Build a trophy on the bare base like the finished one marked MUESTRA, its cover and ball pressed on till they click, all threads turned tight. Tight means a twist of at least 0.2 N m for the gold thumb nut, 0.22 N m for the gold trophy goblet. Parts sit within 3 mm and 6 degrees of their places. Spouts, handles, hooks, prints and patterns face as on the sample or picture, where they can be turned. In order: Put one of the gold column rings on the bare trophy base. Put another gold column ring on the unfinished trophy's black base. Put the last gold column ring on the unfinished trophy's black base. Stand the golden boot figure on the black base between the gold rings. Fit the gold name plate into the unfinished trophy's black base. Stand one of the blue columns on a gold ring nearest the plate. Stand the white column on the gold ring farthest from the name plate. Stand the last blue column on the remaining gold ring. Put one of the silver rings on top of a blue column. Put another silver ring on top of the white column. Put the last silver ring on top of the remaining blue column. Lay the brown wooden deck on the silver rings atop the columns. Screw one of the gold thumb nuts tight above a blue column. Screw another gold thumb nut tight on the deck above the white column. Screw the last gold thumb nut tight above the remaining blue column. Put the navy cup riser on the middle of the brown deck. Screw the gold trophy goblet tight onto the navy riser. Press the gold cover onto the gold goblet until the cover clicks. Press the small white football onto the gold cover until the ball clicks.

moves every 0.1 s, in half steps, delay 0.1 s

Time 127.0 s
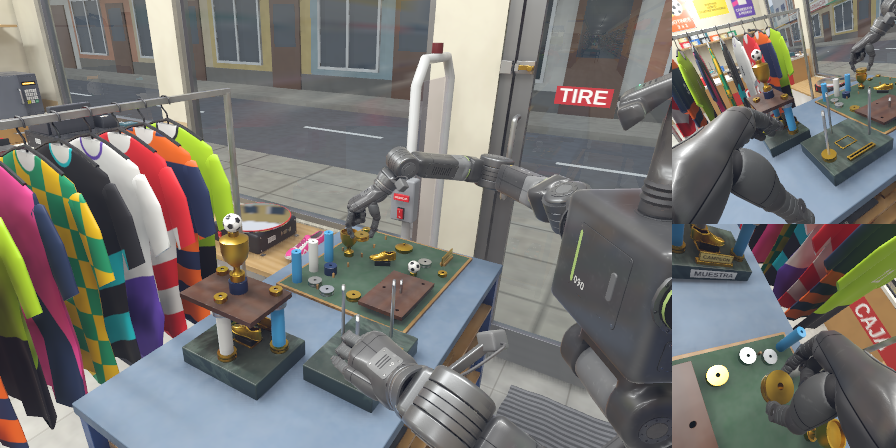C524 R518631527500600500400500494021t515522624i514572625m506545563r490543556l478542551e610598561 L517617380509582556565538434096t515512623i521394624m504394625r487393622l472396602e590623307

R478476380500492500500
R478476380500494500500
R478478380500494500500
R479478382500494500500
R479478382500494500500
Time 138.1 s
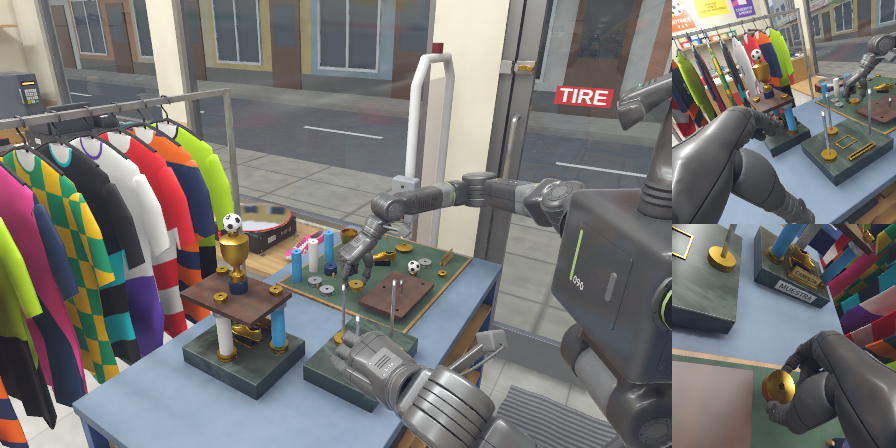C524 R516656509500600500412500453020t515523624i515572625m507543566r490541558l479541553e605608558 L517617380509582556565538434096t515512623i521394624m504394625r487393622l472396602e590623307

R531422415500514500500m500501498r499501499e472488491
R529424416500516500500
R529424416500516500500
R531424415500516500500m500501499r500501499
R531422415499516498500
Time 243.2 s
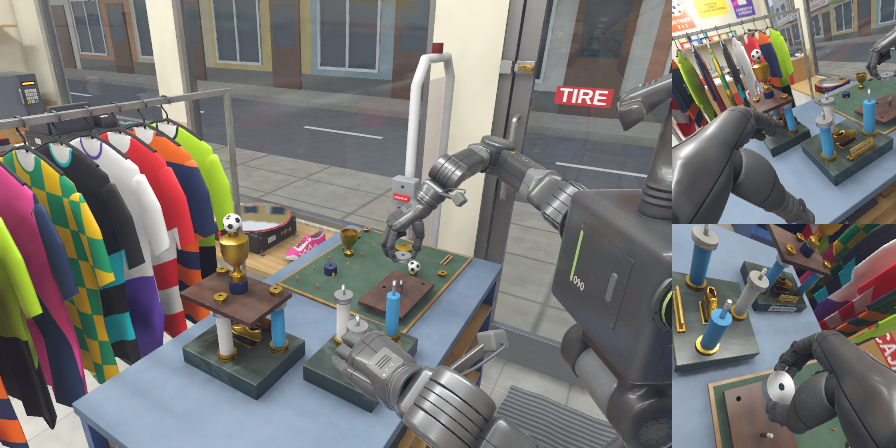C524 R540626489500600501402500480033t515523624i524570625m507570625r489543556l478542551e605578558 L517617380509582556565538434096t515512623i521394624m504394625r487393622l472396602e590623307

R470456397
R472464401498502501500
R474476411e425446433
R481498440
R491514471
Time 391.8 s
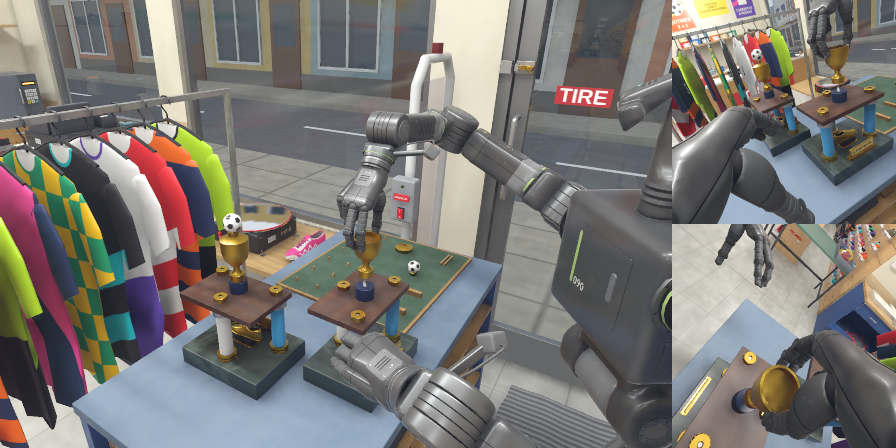C524 R515597451500600500444500417051t515511625i524577625m506576625r490542556l478541551e575560532 L517617380509582556565538434096t515512623i521394624m504394625r487393622l472396602e590622307

hold
R503500501
R500508500501500497500
R499514498
R499514498
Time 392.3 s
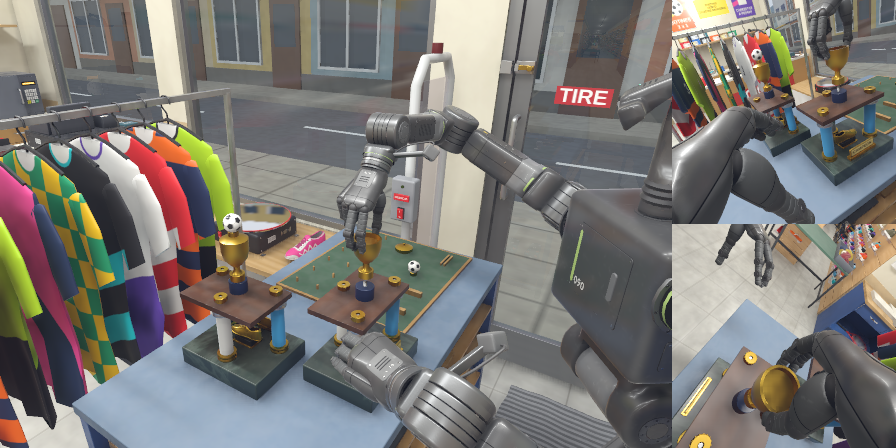C524 R515598451501600500444501417051t515511625i524577625m506576625r490542556l478541551e575560531 L517617380509582556565538434096t515512623i521394624m504394625r487393622l472396602e590622307

R500512500
R503510501
R503508501
R503508501
R503506501500508500500
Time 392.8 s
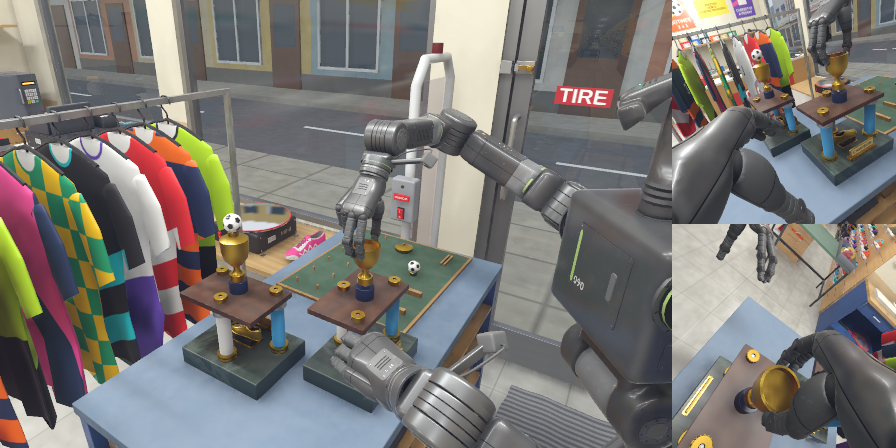C524 R515601450501600500444501417051t515511625i524577625m506576625r490542556l478541551e574562532 L517617380509582556565538434096t515512623i521394624m504394625r487393622l472396602e590622307

R503502501500524500500
R501498502500536500500
R501498502500540500500e515470495
R501498502500542500500
R501498502500542500500
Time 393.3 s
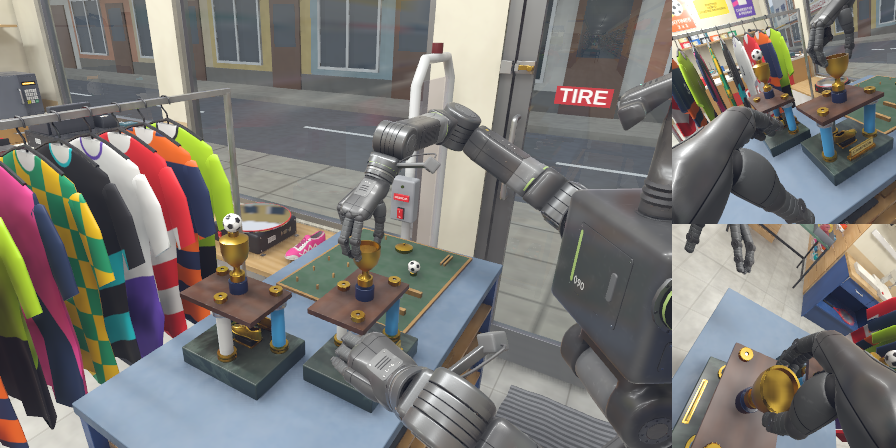C524 R515602450502600500425501434051t514511624i524577625m506576625r490542556l478541551e577556531 L517617380509582556565538434096t515512623i521394624m504394625r487393622l472396602e590622307

R501498502500542500500
R501498502501542502500
R501498502501534502500
hold
hold
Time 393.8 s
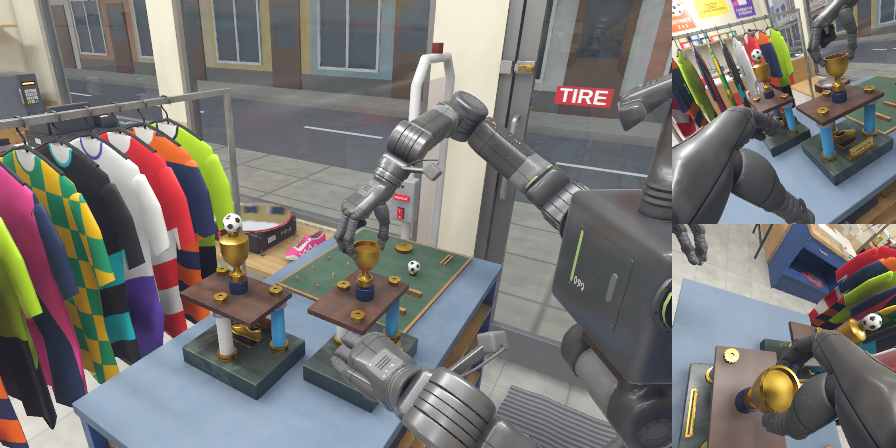C524 R515602451501600500409501459051t514510624i524577625m506576625r490542556l478541551e578551528 L517617380509582556565538434096t515512623i521394624m504394625r487393622l472396602e590622307

hold
R501500502t502517498i499493499m500491498r500501500
Rt500506500i500498500m500497500
Rt500499500i500501500m500501500r500499500
R500498500i500501500m500501500r500499500
R494496496t500499500i500502500m500502500
R487492491499500503500t500499500i500503500m500503500e494490483
R489492467t500497500i500507500m500508500r500500501l500499501
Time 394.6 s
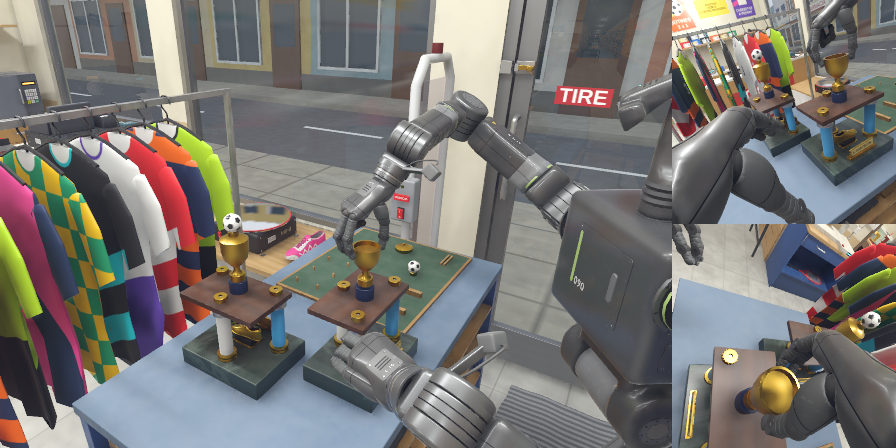C524 R514602450501600500409501459058t514505624i524578626m506578625r490542556l478541551e578551527 L517617380509582556565538434096t515512623i521394624m504394625r487393622l472396602e590622307

R492492444t500498500i500509500m500510500r500498503l501498503
R479494435501500502500t502502501r500499506l501498505
R456496448t501505501
R439498478t500507501r500500503
R434498509t497508500r500500502l500500502
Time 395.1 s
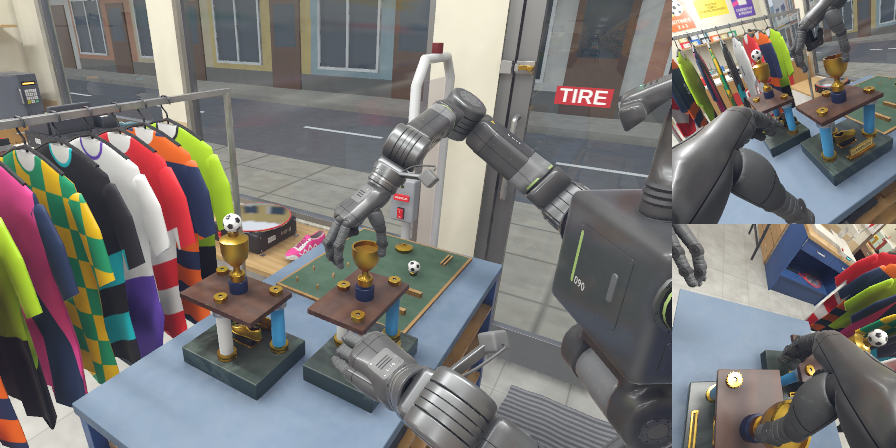C524 R508601439500600500409500459075t518498624i524588626m506588625r490541562l479539556e571549516 L518617380509582556565538434096t515512623i521394624m504394625r487393622l472396602e590622307

R445498543t496507500r500500502e491516504
R464498565t494504500r500500502l500500502
R493498576t493500500r500500502l500500502
R521500570t494496499
R549498550t496493499r500500501
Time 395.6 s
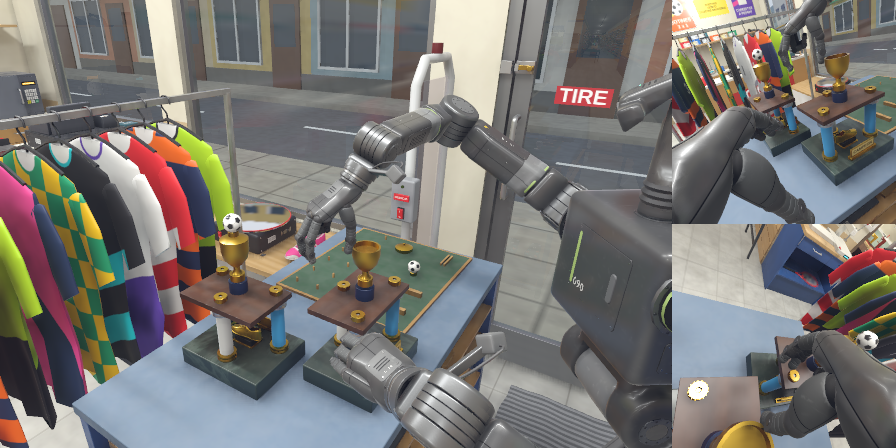C524 R498601449500600500409500459063t514510625i524588626m506588625r490540565l478539559e572553522 L517617380509582556565538434096t515512623i521394624m504394625r487393622l472396602e590622307

R564498523t499492499
R566496491t501494500e526484519
R557498467t503495500e514478496
R536498444t505497500e496476471
R511500433t507500501e479480455
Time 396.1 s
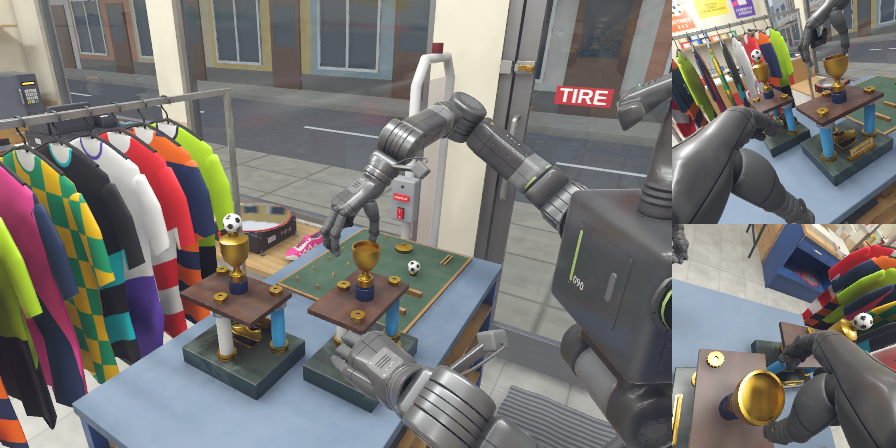C524 R512601451499600500409500459074t510500623i524588626m506588625r490540566l478539559e577550526 L518617380509582556565538434096t515512623i521394624m504394625r487393622l472396602e590622307

R481498436t507503501
R455498450t504506501
R439500478t501508501
R433500507t498509501
R443500539t496508500
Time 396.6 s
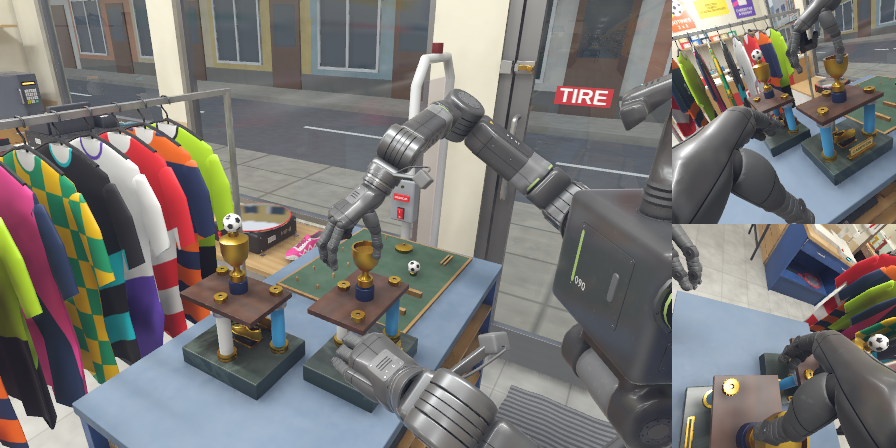C524 R505601439500600500409500459073t521500624i524588626m506588625r490540566l478539559e570550515 L517617379509582556565538434096t515512623i521394624m504394625r487393622l472396602e590622307

R461500564t493505500
R492498574t492500500e517512543
R519500570t492495500e530504550
R548498551t495492499
R565498525t498491499
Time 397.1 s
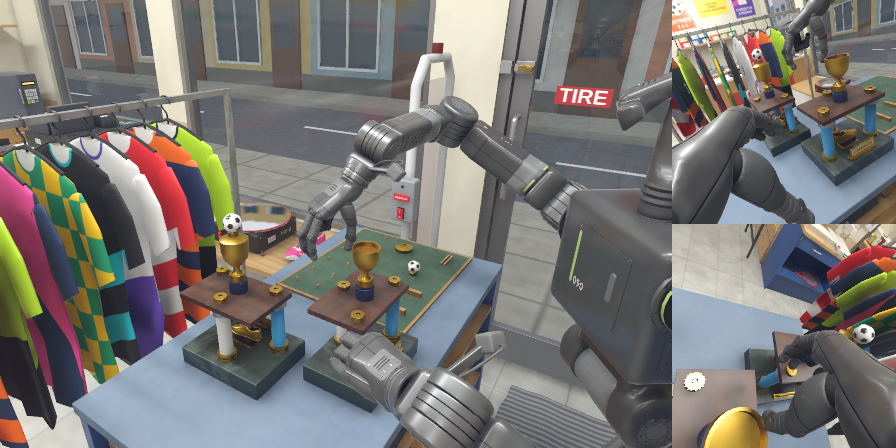C524 R500601452500600500409500459063t512510625i524588626m506588625r490540566l478539559e574553525 L517617380509582556565538434096t515512623i521394624m504394625r487393622l472396602e590622307

R565496492t500493499
R557498465t503493500
R534498445t504496500
R511498433t506499501e480478452
R481498436t506502501e471484443
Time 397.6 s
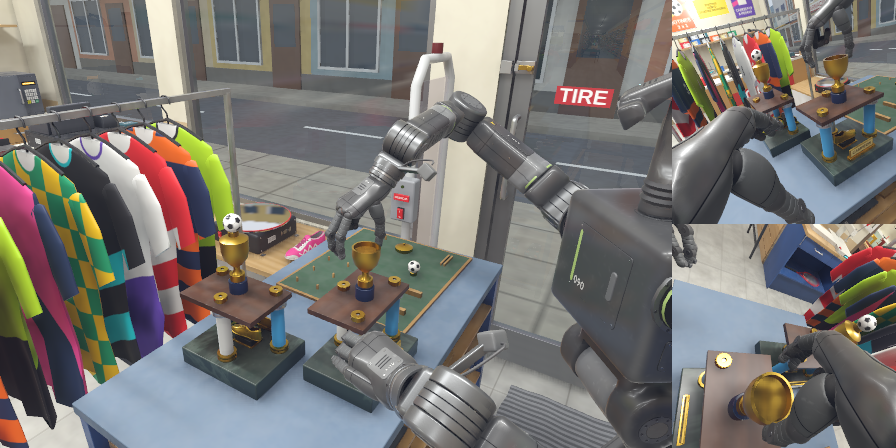C524 R513601447500600500409500459076t511497623i524588626m506588625r490540566l478539559e576550524 L518617380509582556565538434096t515512623i521394624m504394625r487393622l472396602e590622307

R455498450t505506501e467494443
R437500478t502508501
R433500507t499509501
R443498539t496508500
R461500564t492505500
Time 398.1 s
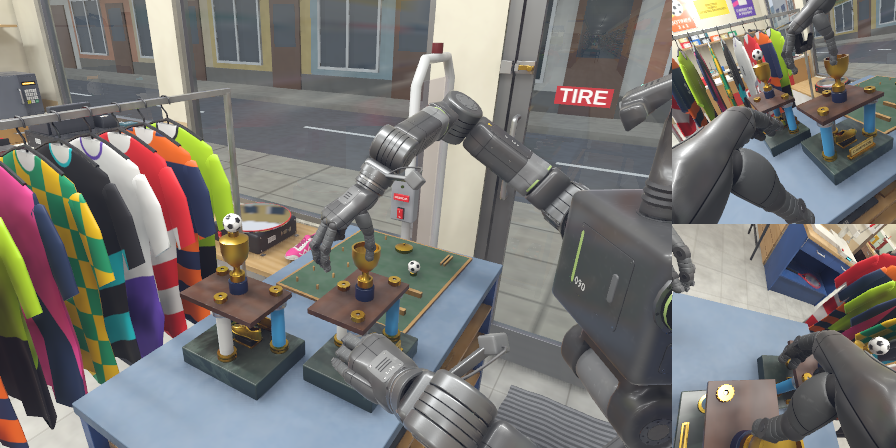C524 R502601439500600500409500459070t523503625i524588626m506588625r490540566l478539559e569551515 L517617379509582556565538434096t515512623i521394624m504394625r487393622l472396602e590622307

R491500575t490501500
R520502572t492496500e528508551
R548500551t495492499e536498549
R565498525t498491499e536492540
R565496492t500493499
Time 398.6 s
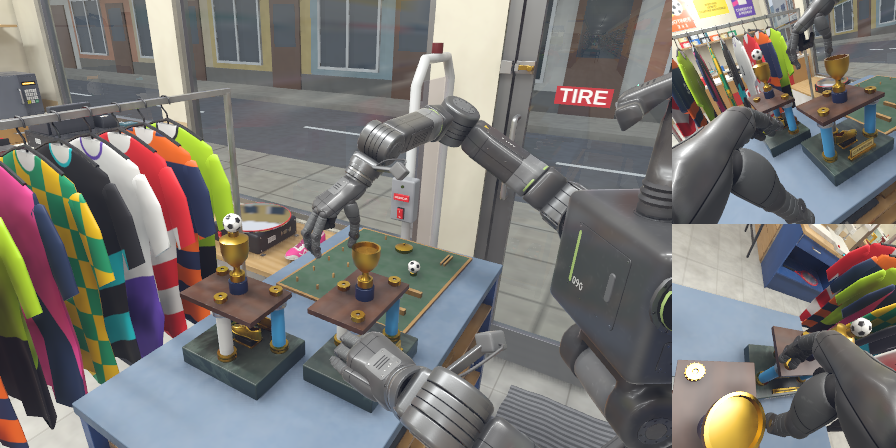C524 R503601454500600500409500459066t511507624i524588626m506588625r490540566l478539559e576553527 L517617380509582556565538434096t515512623i521394624m504394625r487393622l472396602e590622307

R557498465t503494500
R534498445t505496500
R509498434t506499501
R480498437t507502501
R455498450t505505501e465494443
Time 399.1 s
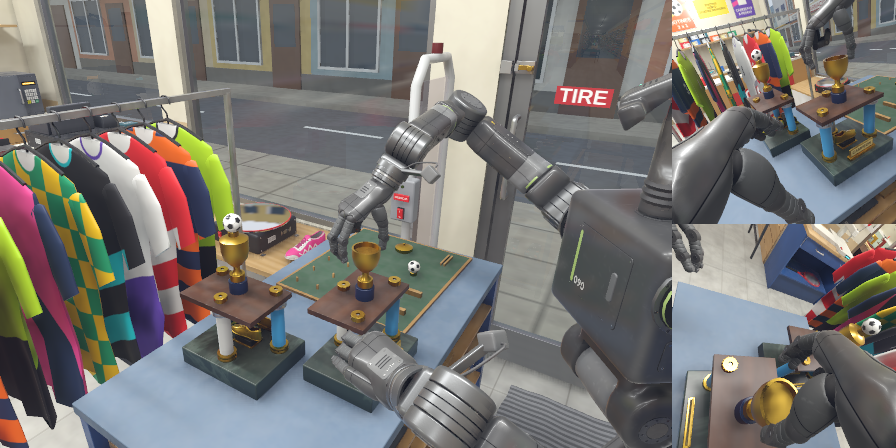C524 R513601444500600500409500459077t514496624i524588626m506588625r490540566l478539559e574550521 L518617380509582556565538434096t515512623i521394624m504394625r487393622l472396602e590622307

R437500478t502507501e469504457
R433498507t498508501
R443500539t496508501
R461500564t492506500
R490502578t490501500
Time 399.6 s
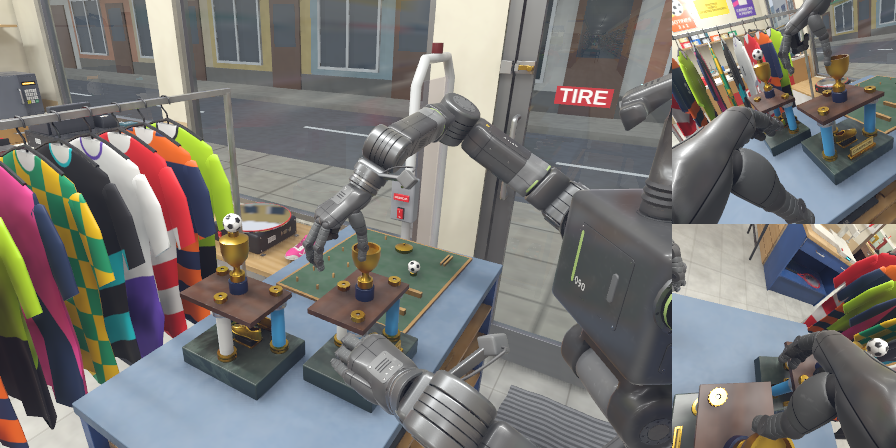C524 R499601442500600500409500459066t522508625i524588626m506588625r490540566l478539559e569552517 L517617379509582556565538434096t515512623i521394624m504394625r487393622l472396602e590622307

R518500573t491496499
R548500551t494492499e536498549
R564498523t498491499
R565498492t501494500
R557498471t504495500
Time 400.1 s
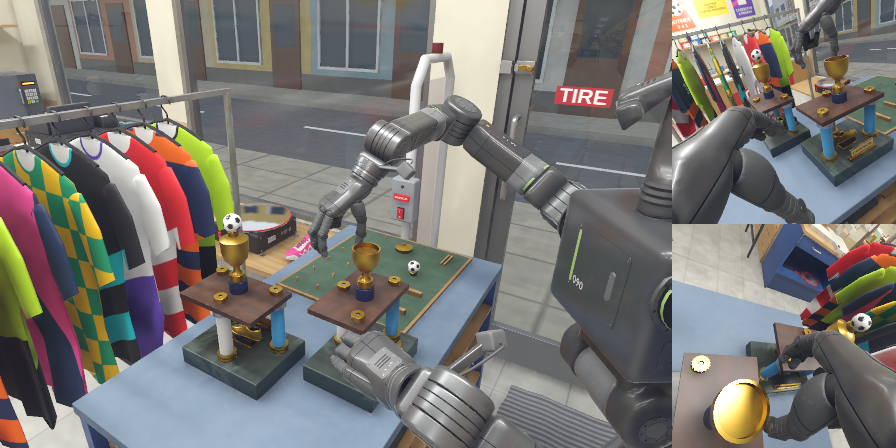C524 R507601454499600500409499459069t510504624i524588626m506588625r490540566l478539559e577553528 L518617380509582556565538434096t515512623i521394624m504394625r487393622l472396602e590622307

R546498475t505497500
R532496492t506500500
R518496505t503502501
R510496507t501504501
Rt500504500
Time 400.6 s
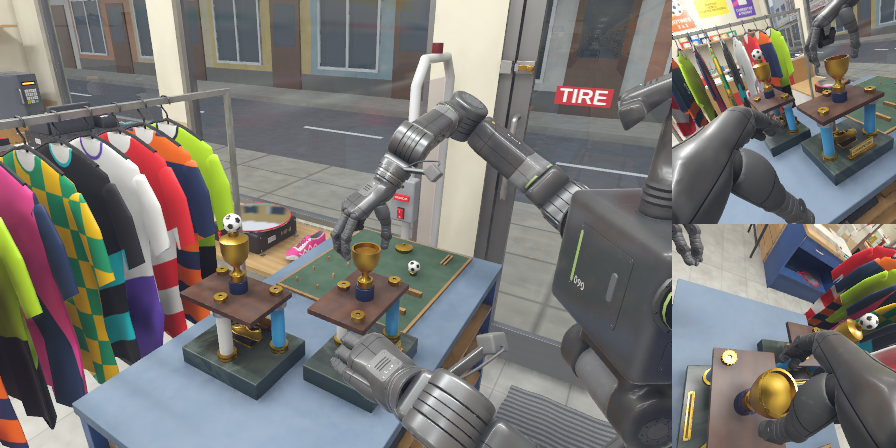C524 R515601451500600500409500459072t515501624i524588626m506588625r490540566l478539559e579551529 L517617380509582556565538434096t515512623i521394624m504394625r487393622l472396602e590622307

hold
hold
hold
hold
R504500505
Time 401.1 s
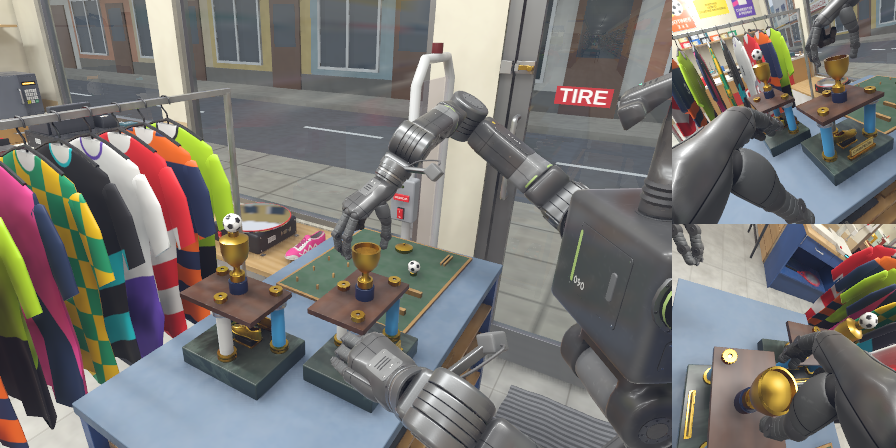C524 R515601451500600500409500459068t515505624i524588626m506588625r490540566l478539559e579551529 L517617380509582556565538434096t515512623i521394624m504394625r487393622l472396602e590622307

hold
hold
hold
R491498495
R482500489
R482500466e480490465
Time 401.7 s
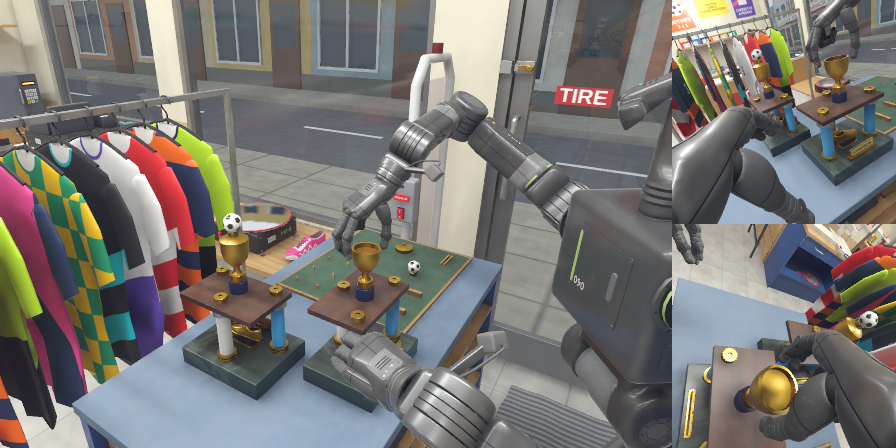C524 R514602451500600500409500459069t515505624i524588626m506588625r490540566l478539559e577552528 L517617380509582556565538434096t515512623i521394624m504394625r487393622l472396602e590622307

R489500448e476484454
R477498440t501507501e470486444
R455498450t499510501
R436500477t497511501
R431500508t495511500
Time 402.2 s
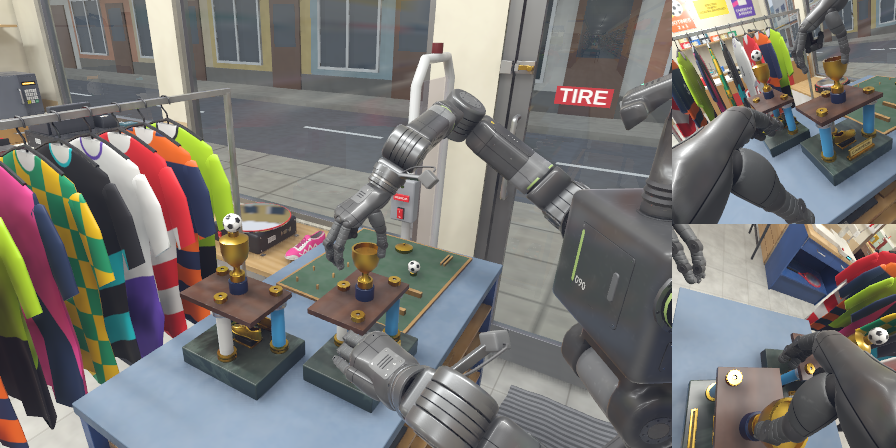C524 R508602439500600500409500459072t520501624i524588626m506588625r490540566l478539559e571550516 L518617380509582556565538434096t515512623i521394624m504394625r487393622l472396602e590622307

R445502543t494507500
R466500564t494502500
R497496570t498498500e519510542
R522496562t500495500e531502547
R546496543t501495500
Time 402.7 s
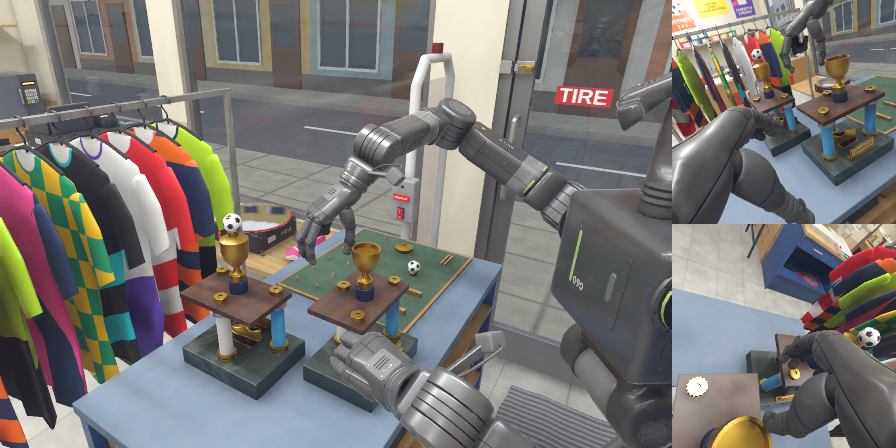C524 R498602450500600500409500459063t513510625i524588626m506588625r490540566l478539559e572554523 L517617380509582556565538434096t515512623i521394624m504394625r487393622l472396602e590622307

R561498522t502495500
R565498492t502495500
R562498471t504494500
R551498472t506496500
R538496487t508499500
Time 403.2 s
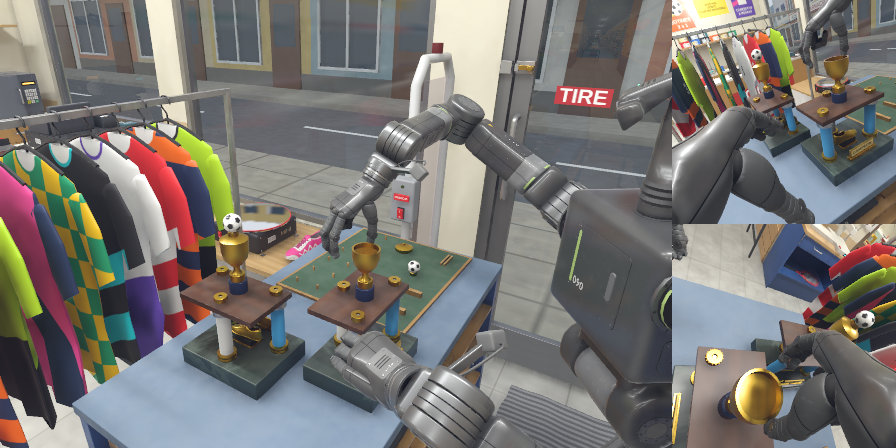C524 R512602452500600500409500458071t511502624i524588626m506588625r490540566l478539559e578552528 L517617380509582556565538434096t515512623i521394624m504394625r487393622l472396602e590622307

Rt505501500
Rt500502500
R502498504t498502500
Rt498502500
hold
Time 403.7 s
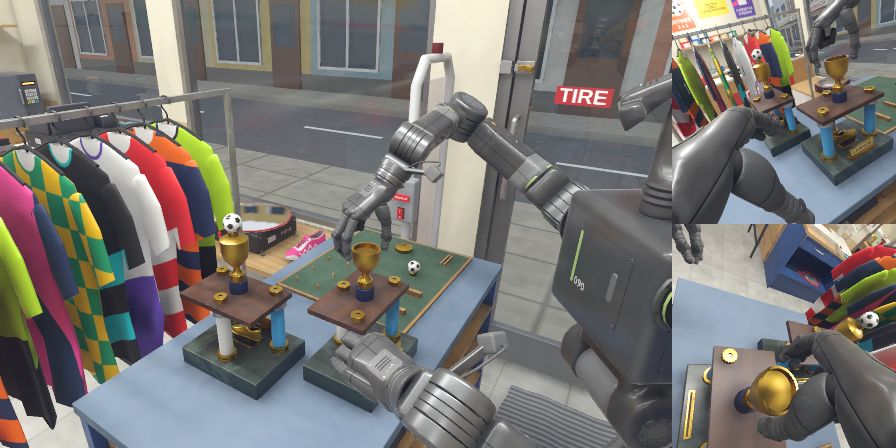C524 R515602451500600500409500459069t516504624i524588626m506588625r490540566l478539559e578552529 L517617380509582556565538434096t515512623i521394624m504394625r487393622l472396602e590622307

hold
R503502501t500503500i500498500m500497500
R503504501t500505500i500496500m500495500
Rt500505500i500496500m500495500
R503500501t500505500i500496500m500495500
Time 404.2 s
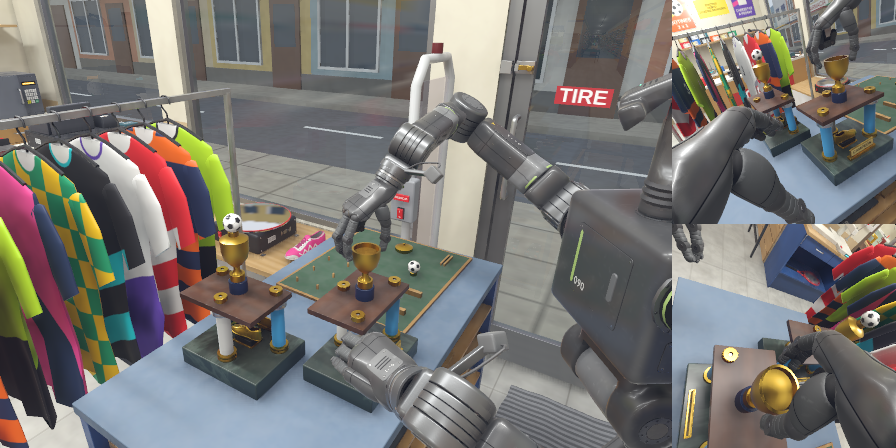C524 R515603451500600500409500459061t515509624i524584626m506584625r490540566l478539559e578552529 L517617380509582556565538434096t515512623i521394624m504394625r487393622l472396602e590622307

Rt500505500i500495500m500495500
Rt499500500i500495500m500495500
Rt500499500i500495500m500495500
Ri500495500m500498500
Rt500505500i499499500
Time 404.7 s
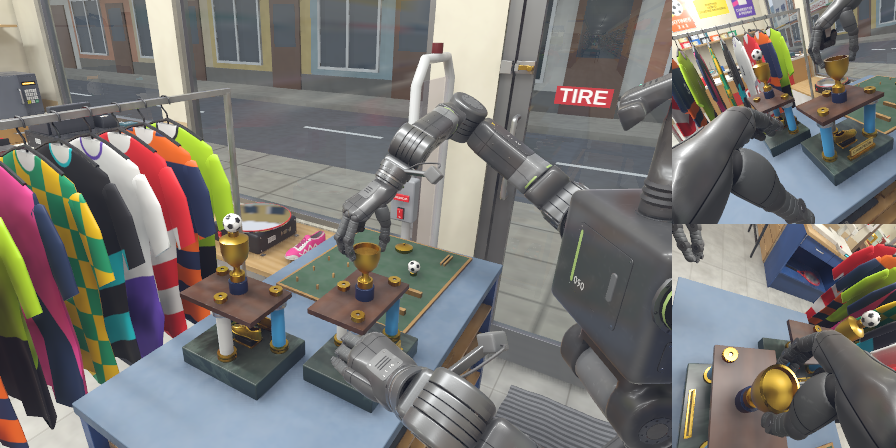C524 R515603451500600500409500459055t515509624i524578626m506578626r490540566l478539559e578552529 L517617380509582556565538434096t515512623i521394624m504394625r487393622l472396602e590622307

R503498501500506500500t500512500i499497500m500497499r500500498l501500499e502490495
R503498503500540500500t501518498i499495499m500494498r500500497l501500497e503468474
R503498501500576500500t501517498i499493499m500493498
R501498502500600500500t502518498i499491499m500491498r500500497l501500497e495438423
R500498500500600500500t503517498r499500497
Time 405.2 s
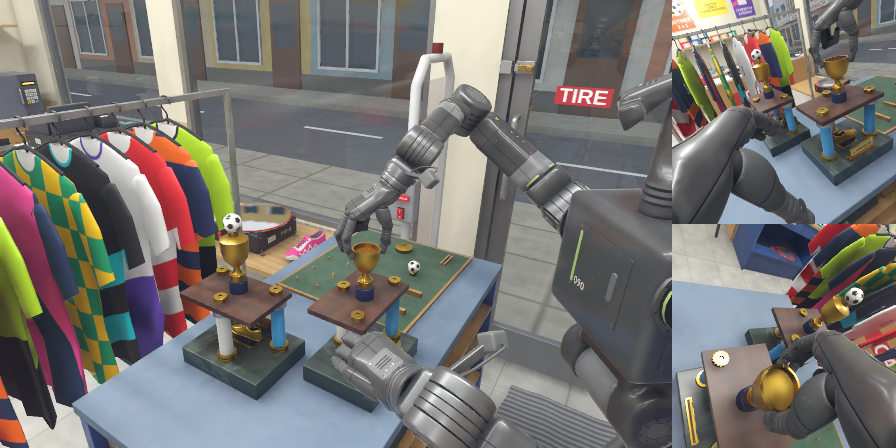C524 R515603451501600500400501497051t512512624i524578626m507578625r491540562l479539556e578544521 L517617380509582556565538434096t515512623i521394624m504394625r487393622l472396602e590622307

R501498502501584502500t506517498l500500498
R501498502501564502500t509517498r500500497l500500498
R502498504500550500500t513518499m499490498l500501498
R502498504500546500500e493484451
R502498504500546500500t516519499r500501498l500501498
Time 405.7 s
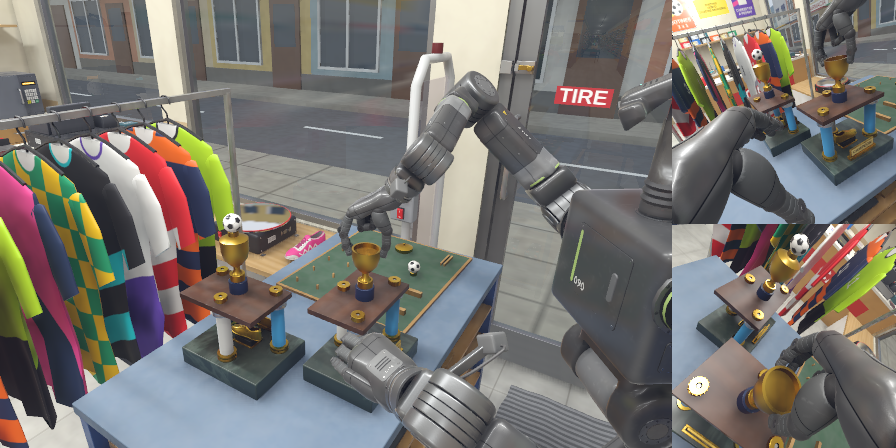C524 R515603451500600500413500549051t509511624i525576626m507578625r490540558l479540553e576538507 L517617380509582556565538434096t515512623i521394624m504394625r487393622l472396602e590622307

R503498501500546500500
R500500500500546500500
R499500498500546500500t514518498m499491498r499501499l500501499
R500500500500546500500
R500500500499544498500e479516468
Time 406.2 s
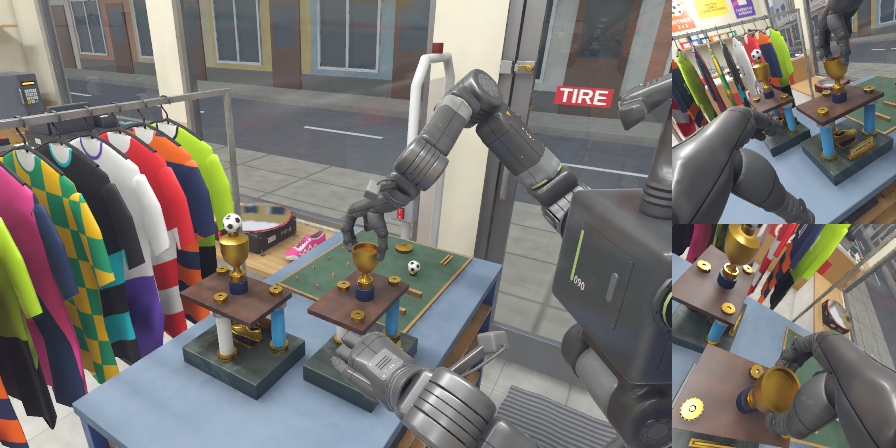C524 R515603451499600500436499577051t514512625i525576626m507579626r490542556l478541551e573537496 L517617380509582556565538434096t515512623i521394624m504394625r487393622l472396602e590622307

R503500503499530498500r500502499l500501500
hold
Rt504516498i498495499m498488497
R509500505500502500500
hold
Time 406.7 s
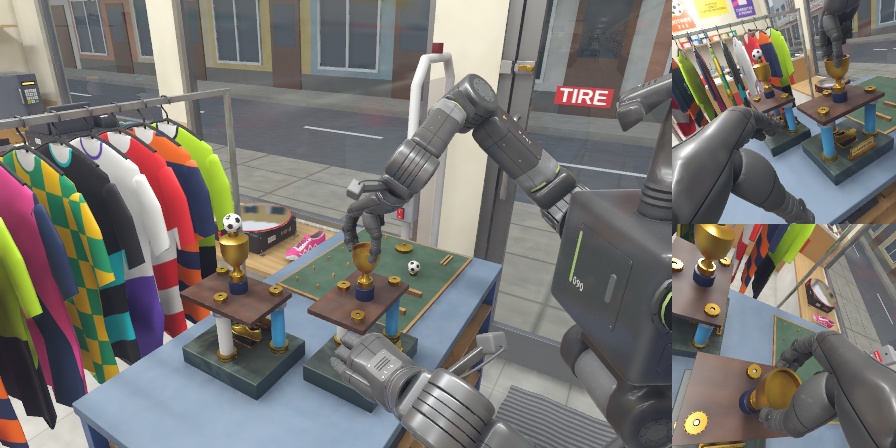C524 R514603450500600500446500584049t519513625i524575625m506579626r490543556l478542551e571538494 L517617380509582556565538434096t515512623i521394624m504394625r487393622l472396602e590622307

R506500504
Rt501508500i499497500m500494499
Rt501500500i501500500m501500500
Rt500499500i500501500m500501500
Rt500499500i500502500m500501500
Rt500498500i499502500m499502500
Rt500498500i499502500m500503500
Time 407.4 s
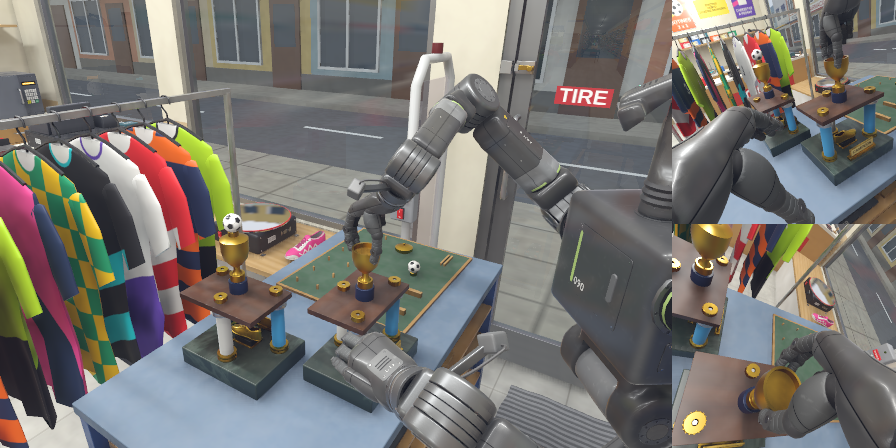C524 R515603451500600500447500585054t519511625i525578626m506581626r490543556l478542551e571538494 L517617380509582556565538434096t515512623i521394624m504394625r487393622l472396602e590622307

R503490503t498492500i499511500m500508500r500498504l501498502
R503472503t497493500i499513500r500499503l500499503
R503444507t497496500i499508500r500498507l501498506
R507420519i500501500r500500504l500499504
R516432543r500500504
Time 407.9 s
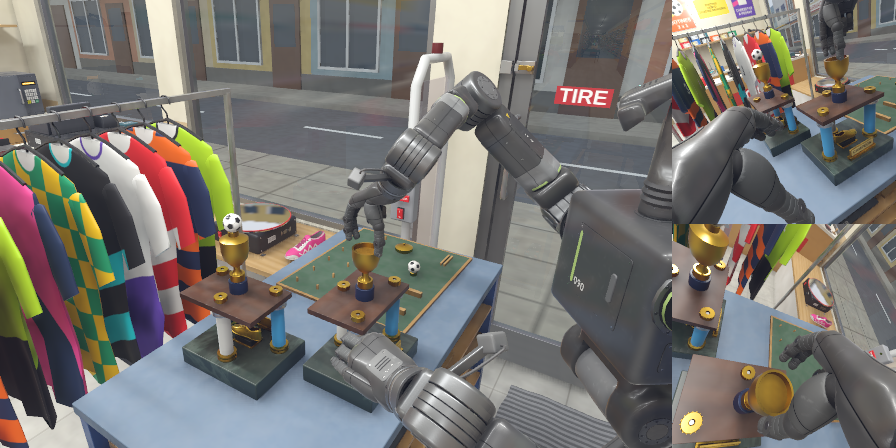C524 R515594452500600500447500585071t516504625i524590626m506589626r490541562l478540556e574536495 L517617380509582556565538434096t515512623i521394624m504394625r487393622l472396602e590622307

R527476578500498500500r500500502l500500502
R534524601500496500500r500500502
R535546614500494500500t499500500e535514605
R536552611r500499501l501500501e540520601
R536554607500496500500r500499501e541528598
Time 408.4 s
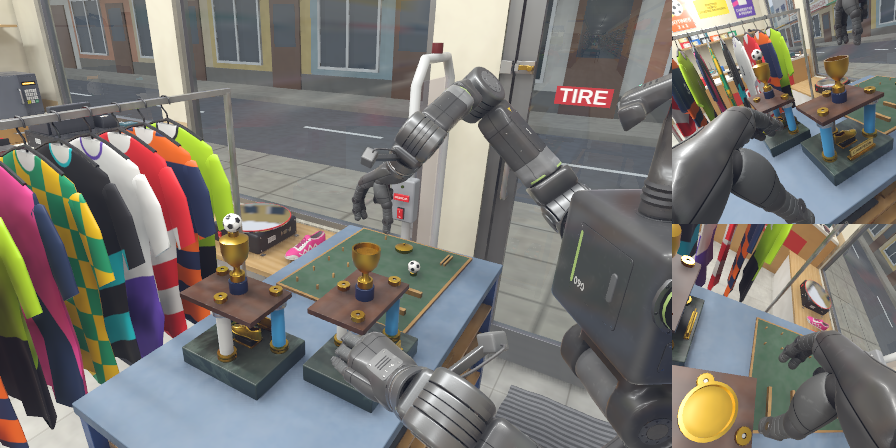C524 R522597474500600500444500583071t515504625i524589626m506589626r490541565l478540558e582537517 L517617380509582556565538434096t515512623i521394624m504394625r487393622l472396602e590622307

R537554604500496500500r500499501e543538597
R536552607500496500500l500500501e543556603
R536554607500496500500e546574604
R537554609500496500500e552582599
R536554607502496499500e557594595
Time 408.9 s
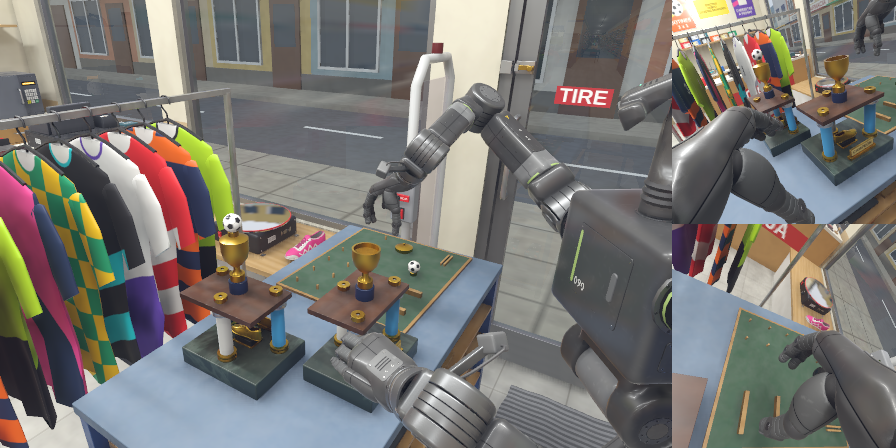C524 R530611500500600499441500581071t515504625i524589626m506589626r490540566l479540560e594552542 L517617380509582556565538434096t515512623i521394624m504394625r487393622l472396602e590622307

R535552605502496499500e564600587
R535554605500496500500e574610578
R535552605500496500500e582618568
R535552605e587618555
R535554605502496499500e591612539
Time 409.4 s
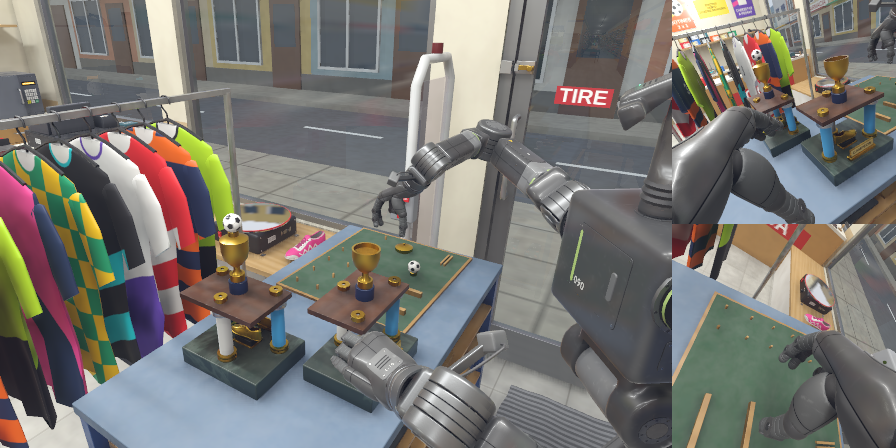C524 R538624526500600499438500579071t515504625i524589626m506589626r490540566l479540560e612579560 L517617380509582556565538434096t515512623i521394624m504394625r487393622l472396602e590622307

R535554605
R535554605500496500500
R535552605500496500500
R535554605
R534552603503496501500
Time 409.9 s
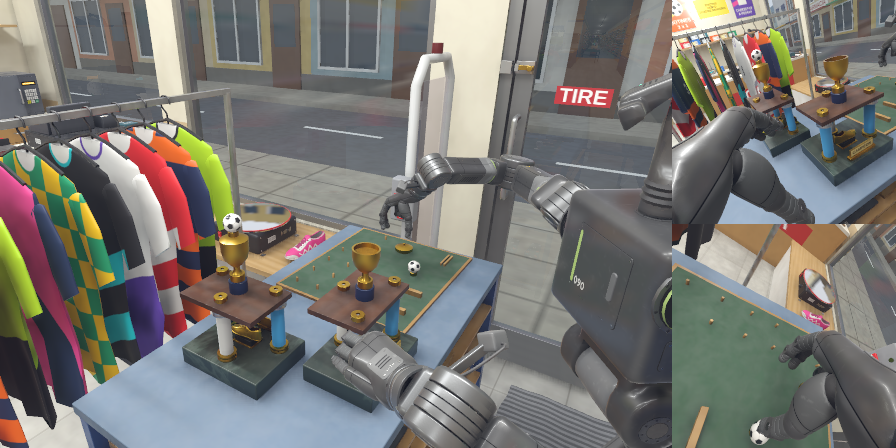C524 R547638551500600499436501577071t515504625i524589626m506589626r490540566l479540560e635601563 L518617380509582556565538434096t515512623i521394624m504394625r487393622l472396602e590622307

R534554603501496502500
R534552603501496502500
R533552606500496500500e553538482
R533552599502496499500e541532483
R531550596e531526486
